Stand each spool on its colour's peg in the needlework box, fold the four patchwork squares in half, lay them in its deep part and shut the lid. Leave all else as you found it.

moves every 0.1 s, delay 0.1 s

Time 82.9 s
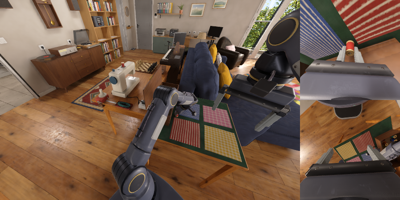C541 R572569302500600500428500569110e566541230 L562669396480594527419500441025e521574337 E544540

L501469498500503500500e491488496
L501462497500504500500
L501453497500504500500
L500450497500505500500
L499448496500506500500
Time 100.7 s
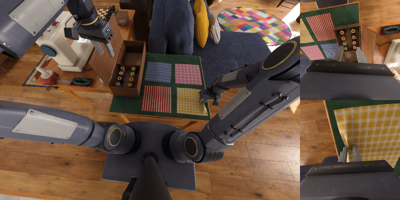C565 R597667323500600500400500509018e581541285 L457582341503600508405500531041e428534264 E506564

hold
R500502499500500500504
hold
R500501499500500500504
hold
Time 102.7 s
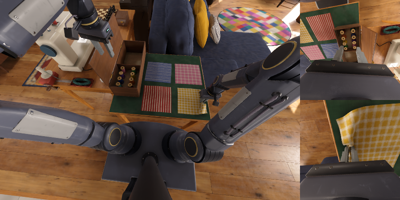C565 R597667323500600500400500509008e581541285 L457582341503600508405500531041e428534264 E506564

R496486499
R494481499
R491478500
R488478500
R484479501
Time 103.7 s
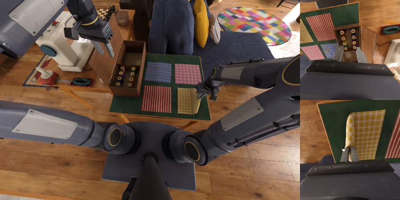C565 R585651324500600500400500509007e576535272 L457582341503600508405500531041e428534264 E506564

R488496500
R491497500
R496498500
hold
hold
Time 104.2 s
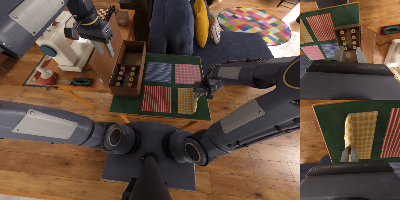C565 R580649324500600500400500509007e575534270 L457582341503600508405500531041e428534264 E506564

hold
hold
hold
hold
hold
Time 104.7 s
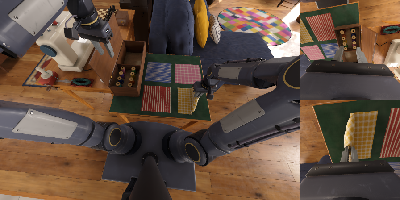C565 R580649324500600500400500509007e575534270 L457582341503600508405500531041e428534264 E506564

hold
hold
hold
hold
hold
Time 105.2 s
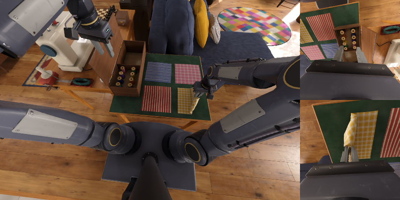C565 R580649324500600500400500509007e575534270 L457582341503600508405500531041e428534264 E506564

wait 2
R503501499
R508503498
R514505498
R518506498
R520508497
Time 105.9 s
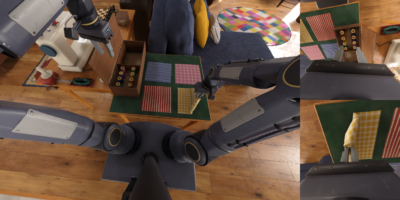C565 R583651324500600500400500509007e576534271 L457582341503600508405500531041e428534264 E506564

R522511497
R522514497
R520515498
R516516498
R512517498
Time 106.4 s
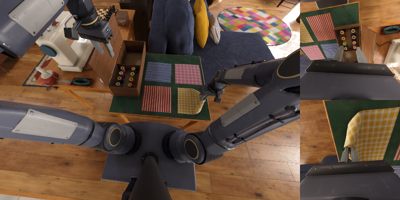C565 R594657323500600500400500509007e579537276 L457582341503600508405500531041e428534264 E506564

R509516498
R507514499
R504510499
R502507499
R501504499
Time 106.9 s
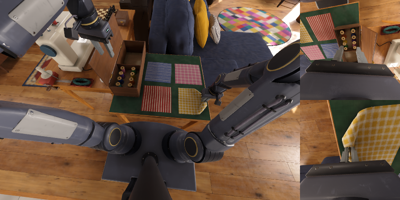C565 R598665322500600500400500509007e582541283 L457582341503600508405500531041e427534264 E506564

hold
hold
R500499499
hold
hold
R500499499
hold
R500499498
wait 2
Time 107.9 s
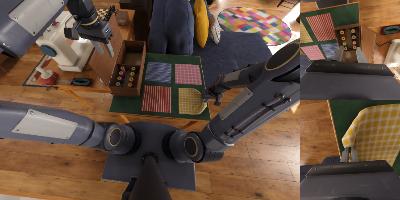C565 R599666322500600500400500509007e582541284 L457582341503600508405500531041e428534264 E506564

hold
R499499500500500500524
hold
hold
hold
hold
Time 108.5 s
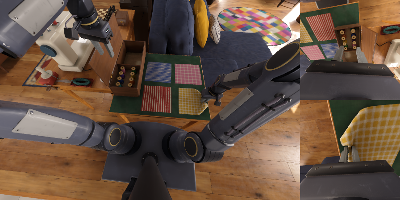C565 R599666322500600500400500509020e582541284 L457582341503600508405500531041e428534264 E506564

hold
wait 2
R500493500500497500500
R501486502500494500500
R501479506500490500500
R501477509500487500500
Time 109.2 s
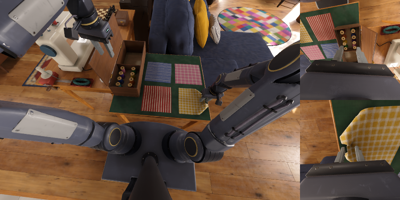C565 R599663323500600500400500505031e582540282 L457582341503600508405500531041e427534264 E506564

R501482510500484500500
R502489508500482500500
R502494508500481500500
R501495508501482500500
R501496509501482500500
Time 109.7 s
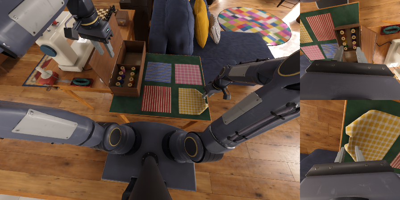C565 R600655327500600500403500476031e583539278 L457582341503600508405500531041e427534264 E506564

R502496510500482500500
R502497510500482500500
R502498509500484499500
R501498507500486500500
R501497506500489500500
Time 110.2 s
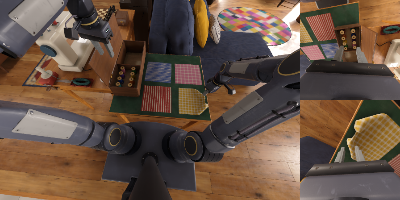C565 R601654333500600500415500447031e584540279 L457582341503600508405500531041e427534264 E506564

R501498504500492500500
R500499503500494500500
R500499501
R500499500501499500500
hold
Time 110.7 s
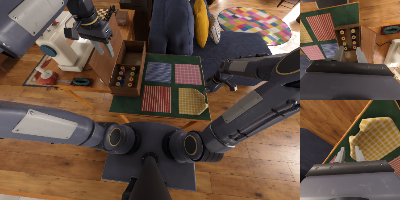C565 R601653335500600500423500436031e585541281 L457582341503600508405500531041e427534264 E506564

hold
R496499496500502500503 L508503500500499500495
R491499492500505500500 L518507501
R485499488500508500500 L529512501499499500500
R481498485500510500500 L536515502499498500500
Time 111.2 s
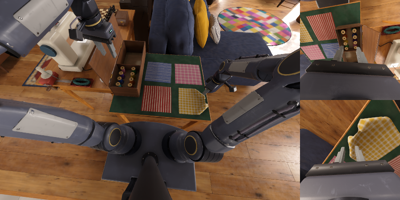C565 R599653334500600500421500438032e585540279 L460583342503600508405500530041e428534265 E506564

R478498481500512500500 L544518503499497500500
R475498479500514500500 L550520503499497500500
R474499479500514500500 L552520503499497500500
R474498479500514500500 L552520503499497500500
R475498479500514500500 L551520503499497500497
